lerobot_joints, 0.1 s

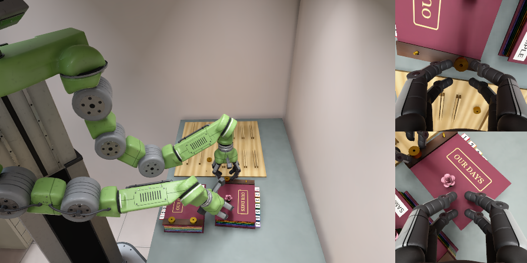R joints -56 40 13 34 39 -68 71, 405 422 67, 3 58 -82, 100 -5 0, 12, tips 18 -14 146, 18 14 147, -18 14 147, -18 -14 147. L joints 59 4 27 83 119 149 109, 299 562 64, 0 0 -100, -65 -76 0, 30, tips 18 23 147, 18 -23 146, -18 -23 146, -18 23 147. Torso joints 697. Base. Camera 864 -87 904, -61 55 -57, 70 71 -7
{"right_j1.pos": -56.2, "right_j2.pos": 40.4, "right_j3.pos": 12.8, "right_j4.pos": 34.2, "right_j5.pos": 38.9, "right_j6.pos": -67.6, "right_j7.pos": 71.5, "right_grip.pos": 9, "right_thumb_x.pos": 18.3, "right_thumb_y.pos": -13.8, "right_thumb_z.pos": 146.3, "right_index_x.pos": 18.4, "right_index_y.pos": 13.8, "right_index_z.pos": 146.7, "right_middle_x.pos": -18.4, "right_middle_y.pos": 13.5, "right_middle_z.pos": 146.7, "right_ring_x.pos": -18.4, "right_ring_y.pos": -13.8, "right_ring_z.pos": 146.7, "left_j1.pos": 59.1, "left_j2.pos": 3.8, "left_j3.pos": 26.8, "left_j4.pos": 82.7, "left_j5.pos": 119.1, "left_j6.pos": 149.1, "left_j7.pos": 109.0, "left_grip.pos": 23, "left_thumb_x.pos": 18.5, "left_thumb_y.pos": 22.9, "left_thumb_z.pos": 146.6, "left_index_x.pos": 18.4, "left_index_y.pos": -22.7, "left_index_z.pos": 146.4, "left_middle_x.pos": -18.4, "left_middle_y.pos": -22.8, "left_middle_z.pos": 146.1, "left_ring_x.pos": -18.4, "left_ring_y.pos": 22.6, "left_ring_z.pos": 146.7, "t1.pos": 696.7, "forward.pos": 0.0, "left.pos": 0.0, "turn_left.pos": 0.0}

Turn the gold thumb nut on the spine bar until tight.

{"right_j1.pos": -56.2, "right_j2.pos": 40.7, "right_j3.pos": 12.2, "right_j4.pos": 33.8, "right_j5.pos": 38.9, "right_j6.pos": -67.2, "right_j7.pos": 71.1, "right_grip.pos": 10, "right_thumb_x.pos": 18.3, "right_thumb_y.pos": -13.8, "right_thumb_z.pos": 146.3, "right_index_x.pos": 18.4, "right_index_y.pos": 14.5, "right_index_z.pos": 146.1, "right_middle_x.pos": -18.4, "right_middle_y.pos": 19.4, "right_middle_z.pos": 148.6, "right_ring_x.pos": -18.4, "right_ring_y.pos": -18.7, "right_ring_z.pos": 148.6, "left_j1.pos": 59.1, "left_j2.pos": 4.4, "left_j3.pos": 23.3, "left_j4.pos": 86.6, "left_j5.pos": 117.0, "left_j6.pos": 151.5, "left_j7.pos": 130.0, "left_grip.pos": 24, "left_thumb_x.pos": 18.5, "left_thumb_y.pos": 22.7, "left_thumb_z.pos": 146.6, "left_index_x.pos": 18.4, "left_index_y.pos": -22.5, "left_index_z.pos": 146.4, "left_middle_x.pos": -18.4, "left_middle_y.pos": -22.9, "left_middle_z.pos": 146.1, "left_ring_x.pos": -18.4, "left_ring_y.pos": 22.2, "left_ring_z.pos": 146.5, "t1.pos": 696.5, "forward.pos": 0.0, "left.pos": 0.0, "turn_left.pos": 0.0}
